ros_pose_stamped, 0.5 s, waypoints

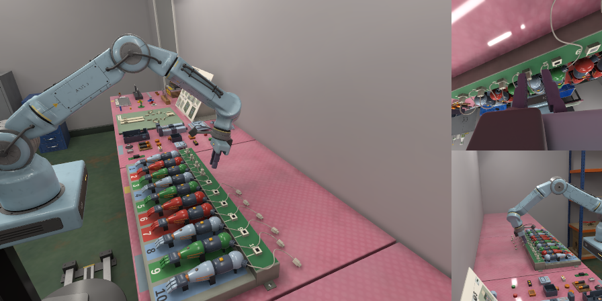R 613 -62 63, -34 -5 -94, -14 -98 11, 23. Base. Camera 360 -822 492, 33 84 -44, 92 -38 -3
pose: {position: {x: 0.6129, y: -0.0621, z: 0.0632}, orientation: {x: 0.981, y: -0.079, z: -0.172, w: 0.042}}
gripper: {position: 0.0228}
base: {forward: 0.0000, left: 0.0000, turn_left: 0.000}

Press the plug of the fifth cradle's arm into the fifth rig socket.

pose: {position: {x: 0.6468, y: -0.1001, z: 0.0449}, orientation: {x: 0.943, y: -0.303, z: -0.002, w: 0.141}}
